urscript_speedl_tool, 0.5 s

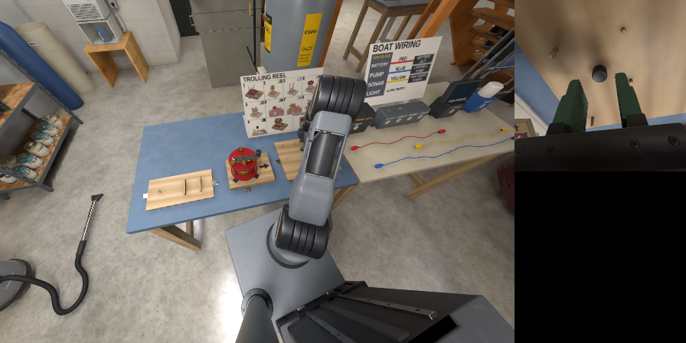R 238 654 573, 0 100 0, 13 0 -99, 35. Base. Head -22 58. Camera 1536, 0 85 53, 100 0 0

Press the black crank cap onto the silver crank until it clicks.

speedl(in_tool([-0.003, -0.002, 0.061, 0.00, 0.00, 0.00]), a=5)
rq_move(160)
set_base([0.000, 0.000, 0.000])
set_head([0.00, 0.00])
